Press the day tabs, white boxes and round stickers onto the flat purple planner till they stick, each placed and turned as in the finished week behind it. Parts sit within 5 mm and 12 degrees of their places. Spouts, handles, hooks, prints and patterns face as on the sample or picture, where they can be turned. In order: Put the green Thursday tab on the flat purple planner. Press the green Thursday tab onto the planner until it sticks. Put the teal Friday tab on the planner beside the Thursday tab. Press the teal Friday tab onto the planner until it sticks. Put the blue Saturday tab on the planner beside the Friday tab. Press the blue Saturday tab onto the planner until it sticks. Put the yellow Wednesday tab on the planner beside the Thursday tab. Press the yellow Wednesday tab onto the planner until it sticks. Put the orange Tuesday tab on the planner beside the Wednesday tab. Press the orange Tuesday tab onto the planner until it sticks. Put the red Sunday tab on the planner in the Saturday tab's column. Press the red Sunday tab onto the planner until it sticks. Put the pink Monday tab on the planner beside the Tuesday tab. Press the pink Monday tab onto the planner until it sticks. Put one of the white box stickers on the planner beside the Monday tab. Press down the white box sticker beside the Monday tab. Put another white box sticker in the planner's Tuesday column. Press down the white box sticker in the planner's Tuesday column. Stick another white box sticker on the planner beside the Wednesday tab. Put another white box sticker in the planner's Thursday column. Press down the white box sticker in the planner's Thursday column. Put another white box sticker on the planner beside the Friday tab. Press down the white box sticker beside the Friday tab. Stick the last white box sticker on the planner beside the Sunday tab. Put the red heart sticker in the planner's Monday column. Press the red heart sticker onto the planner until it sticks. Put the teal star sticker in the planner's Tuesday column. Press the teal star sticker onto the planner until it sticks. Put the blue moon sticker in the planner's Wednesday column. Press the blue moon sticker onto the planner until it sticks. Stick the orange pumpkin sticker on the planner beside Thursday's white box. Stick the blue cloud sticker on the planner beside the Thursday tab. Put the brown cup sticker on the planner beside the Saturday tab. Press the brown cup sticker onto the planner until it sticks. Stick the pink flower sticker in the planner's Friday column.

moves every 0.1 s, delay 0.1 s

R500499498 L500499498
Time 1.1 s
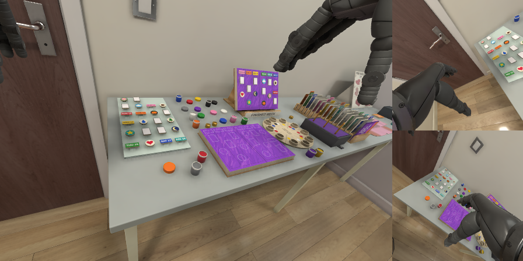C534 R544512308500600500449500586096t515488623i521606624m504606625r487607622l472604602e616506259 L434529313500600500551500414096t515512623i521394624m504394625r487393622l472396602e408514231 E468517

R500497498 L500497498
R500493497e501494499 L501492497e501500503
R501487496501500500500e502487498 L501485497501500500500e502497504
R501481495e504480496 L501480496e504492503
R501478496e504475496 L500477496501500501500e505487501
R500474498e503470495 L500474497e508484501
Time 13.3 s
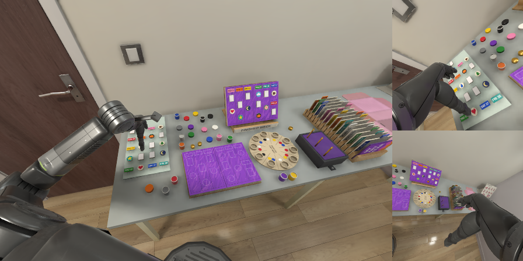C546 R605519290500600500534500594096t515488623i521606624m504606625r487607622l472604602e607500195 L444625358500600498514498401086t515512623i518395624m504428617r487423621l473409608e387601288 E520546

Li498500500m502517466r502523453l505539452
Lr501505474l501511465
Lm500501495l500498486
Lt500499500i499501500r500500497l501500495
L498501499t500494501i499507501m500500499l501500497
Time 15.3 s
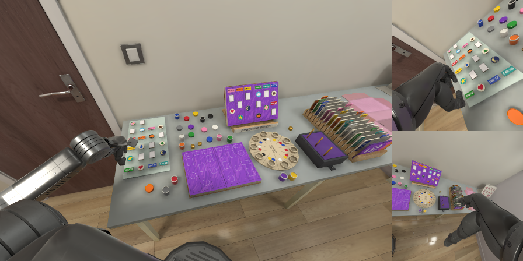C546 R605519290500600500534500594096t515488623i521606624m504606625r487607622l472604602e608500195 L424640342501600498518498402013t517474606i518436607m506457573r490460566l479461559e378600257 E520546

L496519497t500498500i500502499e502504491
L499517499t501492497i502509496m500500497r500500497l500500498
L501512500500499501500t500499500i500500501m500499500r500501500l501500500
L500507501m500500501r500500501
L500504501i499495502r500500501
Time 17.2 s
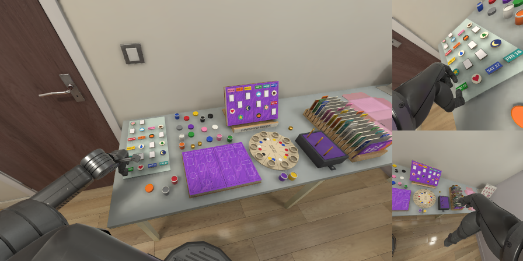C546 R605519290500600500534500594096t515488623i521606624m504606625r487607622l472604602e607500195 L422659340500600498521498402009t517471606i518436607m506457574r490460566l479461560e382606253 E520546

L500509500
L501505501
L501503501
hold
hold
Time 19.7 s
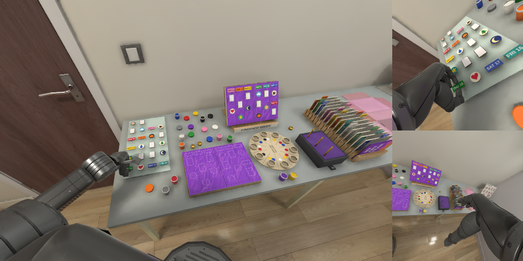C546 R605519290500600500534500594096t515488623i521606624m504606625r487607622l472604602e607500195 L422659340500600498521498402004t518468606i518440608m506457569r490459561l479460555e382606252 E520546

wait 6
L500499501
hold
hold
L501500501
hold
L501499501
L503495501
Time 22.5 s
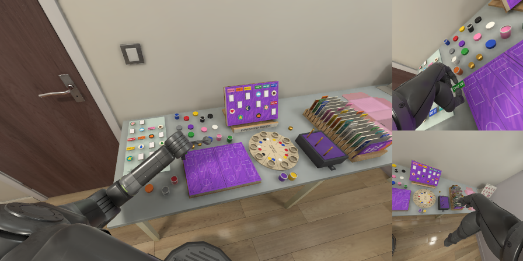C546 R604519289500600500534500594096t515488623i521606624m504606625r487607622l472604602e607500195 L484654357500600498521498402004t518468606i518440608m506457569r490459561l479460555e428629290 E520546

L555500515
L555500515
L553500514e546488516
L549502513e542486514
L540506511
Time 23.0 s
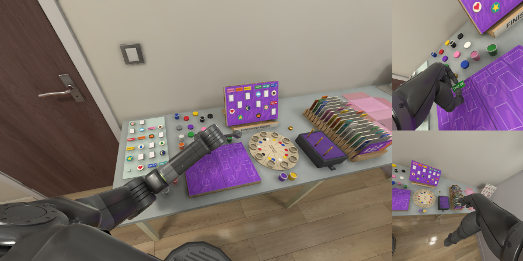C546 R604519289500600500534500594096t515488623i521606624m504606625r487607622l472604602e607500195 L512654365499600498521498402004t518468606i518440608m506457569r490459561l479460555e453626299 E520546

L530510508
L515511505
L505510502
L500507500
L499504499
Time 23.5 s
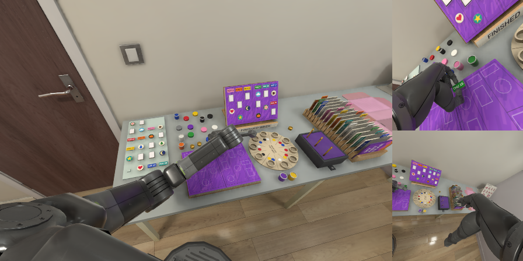C546 R604519290500600500534500594096t515488623i521606624m504606625r487607622l472604602e607500195 L525659368500600498521498402004t518468606i518440608m506457569r490459561l479460555e465622301 E520546

L499501500
hold
hold
hold
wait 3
L498499499
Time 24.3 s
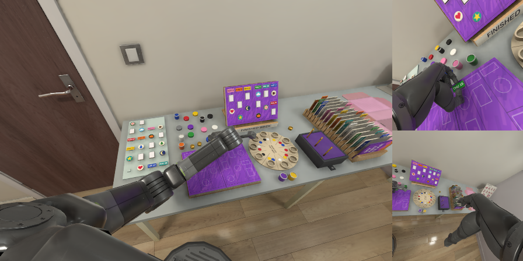C546 R604519290500600500534500594096t515488623i521606624m504606625r487607622l472604602e607500195 L525660368500600498521498402004t518468606i518440608m506457569r490459561l479460555e465622301 E520546

hold
hold
hold
L499499499
L498499498
hold
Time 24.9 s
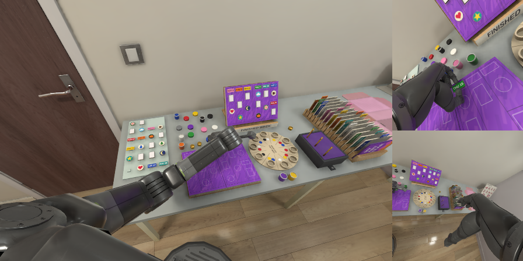C546 R604519290500600500534500594096t515488623i521606624m504606625r487607622l472604602e607500195 L524659368500600498521498402004t518468606i518440608m506457569r490459561l479460555e464623300 E520546

L498500499
hold
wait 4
Lt499500500i500502499
L500500501t501500500i500501500
Lt500501500i500499500
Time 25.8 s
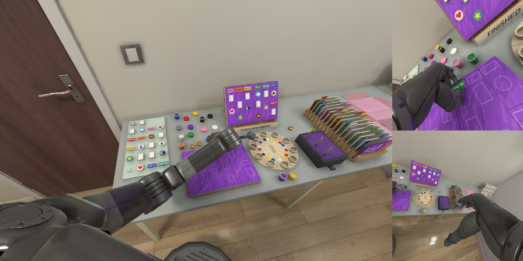C546 R604519290500600500534500594096t515488623i521606624m504606625r487607622l472604602e607500195 L524660367500600498521498402005t517468606i518440608m506457569r490459561l479460555e464623300 E520546

L500500501t500502500i499498500
L500500500t500503501i500496500
Lt500502500i500496500m500500501r500500501l500500501
L499498500m500500503r500500502l500501502
L499497500m500500504l501501503
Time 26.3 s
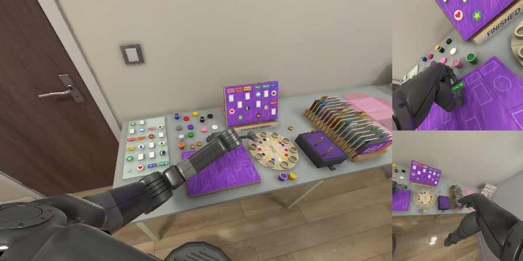C546 R604519290500600500534500594096t515488623i521606624m504606625r487607622l472604602e607500195 L524660368500600498521498402009t518471607i518436608m506457570r490459562l478460556e464623300 E520546

L499493500499500499500m500500504r500500502
L500491498498500499500r500500502l500500502
L501493492496500499500m500500502r500500502l500500502
L502497487494500499500
L501501488r500501501
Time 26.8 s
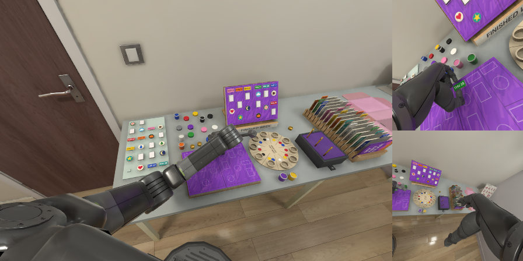C546 R604519290500600500534500594096t515488623i521606624m504606625r487607622l472604602e607500195 L525657365501600493521493402009t518471606i518435608m506457574r490459565l479461559e465623300 E520546

L500503493
L499506497
L499506500
L499505500
L499504500
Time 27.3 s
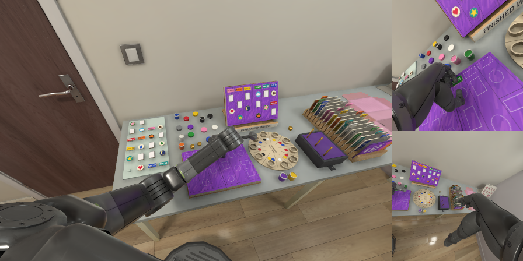C546 R604519290500600500534500594096t515488623i521606624m504606625r487607622l472604602e607500195 L525659363501600492521492403009t518471606i518436607m506457574r490460566l479461560e465623299 E520546

L499504500499500500500i499499501
hold
hold
hold
L499498499
L496492499i499498502
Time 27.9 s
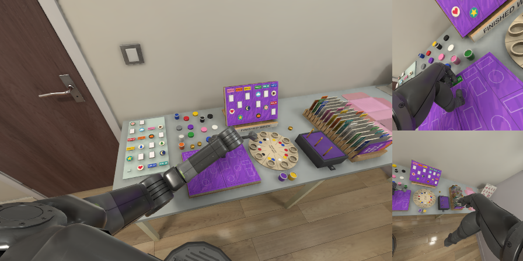C546 R604519290500600500534500594096t515488623i521606624m504606625r487607622l472604602e607500195 L526659363502600492521492403009t518471606i518436607m506457574r490460566l479461560e465623299 E520546

L485486497500500500500
L470483494i499500500
L456488490501500500500i500501499e462511494
L447494489e450509494
L442498488501500501500e444507491
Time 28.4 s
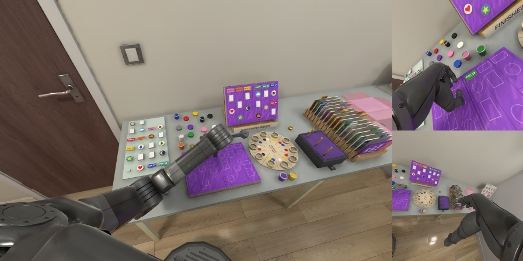C546 R604519290500600500534500594096t515488623i521606624m504606625r487607622l472604602e607500195 L510654359501600493521493402010t518471606i517435608m506457574r490460566l479461560e451627297 E520546

L442499488501500500500e446505487
L443500487501500500500e448504482
L443500488501500501500e448501480
L443500488502500501500e448497479
L443500488e447493477
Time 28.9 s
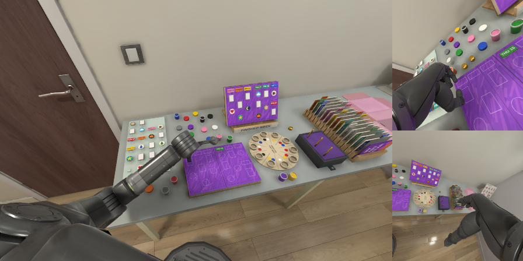C546 R605519290500600500534500594096t515488623i521606624m504606625r487607622l472604602e607500195 L482654353501600496521496402010t518471606i518435608m506457574r490460566l479461560e424628288 E520546

L445502488501500500500e449490475
L450504490501500500500e454487475
L462512492501500501500
L474517495
L488518498
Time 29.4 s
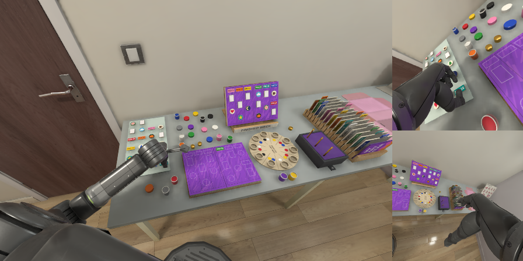C546 R605519290500600500534500594096t515488623i521606624m504606625r487607622l472604602e608500195 L461658348500600498521498402010t518471606i518435608m506457574r490460566l479461560e404623277 E520546

L495514500
L500509501
hold
hold
hold
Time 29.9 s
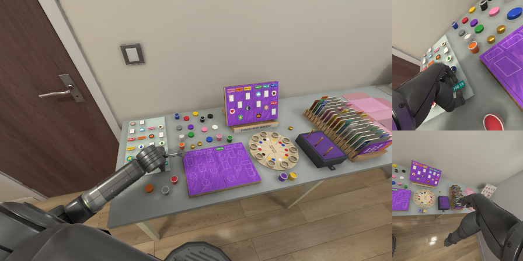C546 R605519290500600500534500594096t515488623i521606624m504606625r487607622l472604602e607500195 L459662348500600498521498402010t518471606i518435608m506457574r490460566l479461560e404623275 E520546

hold
hold
L501501501
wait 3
Lt499497500i500503500
Lt500495500i501505500
hold
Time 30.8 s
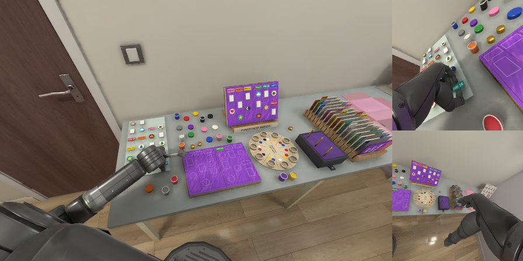C546 R605519290500600500534500594096t515488623i521606624m504606625r487607622l472604602e607500195 L459662348500600498521498402006t517469606i518437608m506457574r490460566l479461560e404623275 E520546

Lt500497500i500505500
Lt500502500i500505500
Lt500501499i500501499
Lt500500498i500502498m500500497r500499498l500500498
Lt500498499i500503499r500500497
Lt500497499m500500497l501500497
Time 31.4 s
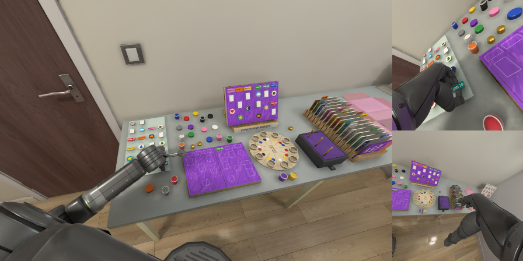C546 R605519290500600500534500594096t515488623i521606624m504606625r487607622l472604602e607500195 L459662348500600498521498402005t517469606i518441607m507457573r490460565l479461559e404623275 E520546

L500499500m500500497r500500497
L500498500l500499498
L500496501i501503498m500500498
L500493501r500499499l500499499
L500489501
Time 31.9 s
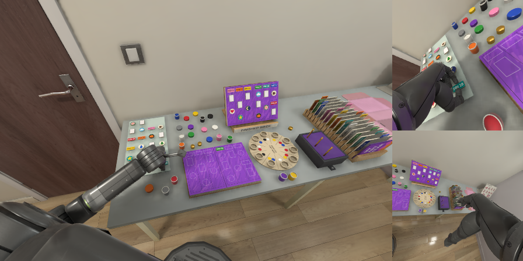C546 R605519290500600500534500594096t515488623i521606624m504606625r487607622l472604602e607500195 L459661348500600498521498402004t517468607i518440609m507457569r490460561l478460556e404623275 E520546

L500488501
L500491501
hold
hold
hold
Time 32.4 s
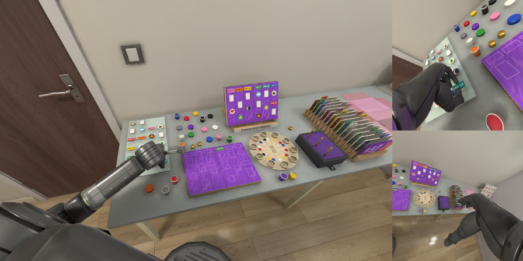C546 R605519290500600500534500594096t515488623i521606624m504606625r487607622l472604602e607500195 L459657348500600498521498402004t517468607i519440608m507457569r490459561l479460555e404623276 E520546

L502495501
L506491502
L518490506
L531493509
L544496513
L551498515
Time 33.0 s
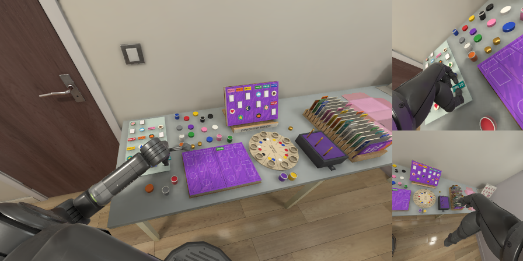C546 R605519290500600500534500594096t515488623i521606624m504606625r487607622l472604602e607500195 L468654351500600498521498402004t517468607i519440608m507457569r490459561l479460555e414626283 E520546

L554499516e548507526
L554500516
L553500515
L554500515
L554499515
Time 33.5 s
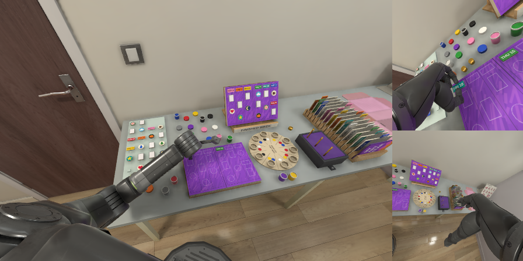C546 R604519289500600500534500594096t515488623i521606624m504606625r487607622l472604602e607500195 L494654358500600497521498402004t517468607i519440608m507457569r490459561l479460555e439628294 E520546

L553499515
L553499515
L552500516
L551501515501500499500e545482514
L546502513e540480512
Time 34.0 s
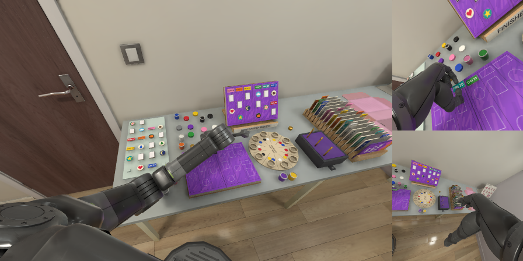C546 R604519289500600500534500594096t515488623i521606624m504606625r487607622l472604602e607500195 L521654366500600497521497402004t517468607i519440608m507457569r490459561l479460555e463622302 E520546

L537506510e531481511
L526509508e521484510
L513512505e509490508
L505510502e502495505
L499507500e498498504
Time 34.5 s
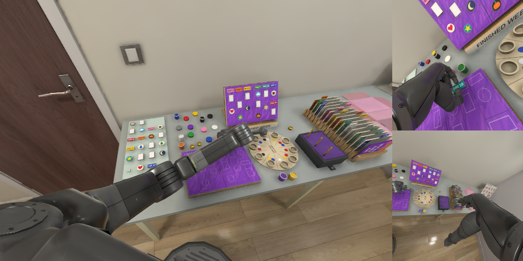C546 R604519290500600500534500594096t515488623i521606624m504606625r487607622l472604602e606500195 L536658370500600498521498402004t517468607i519440608m507457569r490459561l479460555e472615306 E520546

L499503500e497498504
L499501500e498498503
hold
hold
hold
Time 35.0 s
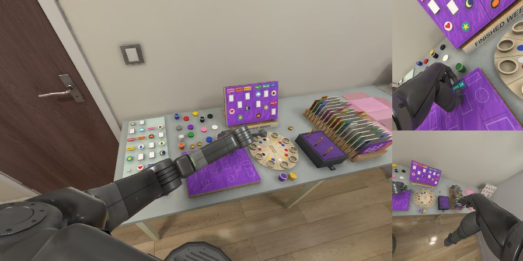C546 R604519290500600500534500594096t515488623i521606624m504606625r487607622l472604602e607500195 L536660370500600498521498402004t517468607i519440608m507457569r490459561l479460555e471614307 E520546

hold
hold
L498499499
hold
L498499499
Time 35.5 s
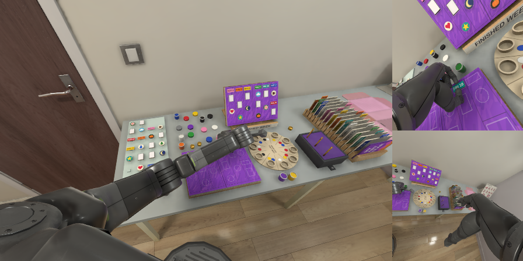C546 R604519290500600500534500594096t515488623i521606624m504606625r487607622l472604602e607500195 L536660370500600498521498402004t517468607i519440608m507457569r490459561l479460555e471614307 E520546

hold
hold
L499500500t501499500i500503499
Lt500499500i500501500
Lt500501500i500499500
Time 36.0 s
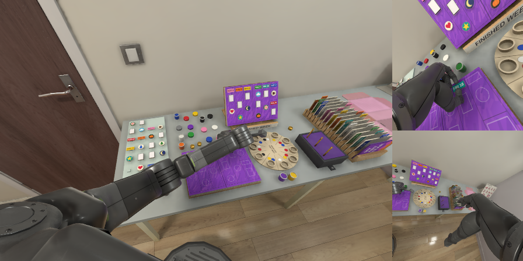C546 R604519290500600500534500594096t515488623i521606624m504606625r487607622l472604602e607500195 L536660370500600498521498402004t518468607i518440608m507457569r490459561l479460555e471615307 E520546

Lt500501500i500498500
Lt500502500i500497500
Lt500503500i500496500m500500502r500500502l500500501
Lt500502500i499497500m500500504l500501502
L499497500m500500504l500501503
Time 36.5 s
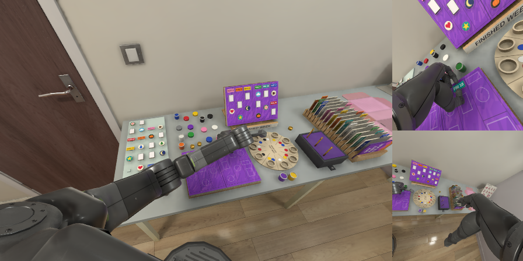C546 R604519290500600500534500594096t515488623i521606624m504606625r487607622l472604602e607500195 L536660370500600498521498402008t518470607i518437608m507457570r491459562l479460556e471615307 E520546

L499494499499500500500m500500503r500500502
L499491498498500500500l500500502
L500492492496500499500m500500501r499500502
L501495486494500499500
L501501487495500499500r500500502
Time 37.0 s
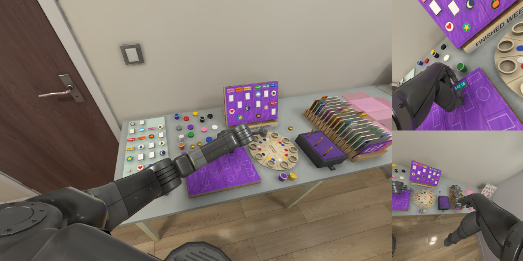C546 R604519290500600500534500594096t515488623i521606624m504606625r487607622l472604602e607500195 L536657369501600496521496402010t518471607i517435608m507457573r490459564l478461559e471614307 E520546

L501504493
L500506497r500501501
L499505499
L499505500
L499505500
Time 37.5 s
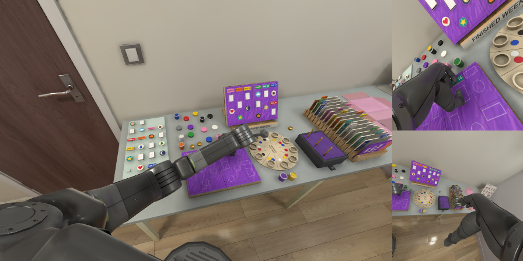C546 R604519290500600500534500594096t515488623i521606624m504606625r487607622l472604602e607500195 L536659365501600491521491403009t518471607i518436608m507457574r490460566l478460559e471615306 E520546

Li500499500
hold
Li500498501
hold
Li499498503
L499500500
